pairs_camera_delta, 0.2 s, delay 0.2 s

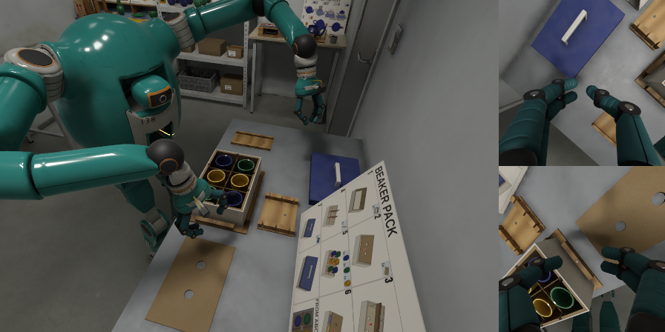R -102 144 651, 26 69 68, -75 58 -30, 52, tips 0 -35 133, 12 34 134, -12 34 134. L 211 -163 880, 17 87 47, -90 33 -27, 12, tips 0 15 146, 12 -14 146, -12 -14 147. Base. Camera 645, 3 -74 -67

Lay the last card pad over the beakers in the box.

R: position x=-5 y=+45 z=-17 rotation rx=-7.4 ry=-11.4 rz=-11.6 grip=+1 thumb thumb_x=+0 thumb_y=+0 thumb_z=+0 index index_x=+0 index_y=+0 index_z=+0 middle middle_x=+0 middle_y=+1 middle_z=-1 | L: position x=+0 y=+0 z=+0 grip=+1 thumb thumb_x=+0 thumb_y=+0 thumb_z=+0 index index_x=+0 index_y=+0 index_z=+0 middle middle_x=+0 middle_y=+1 middle_z=+0
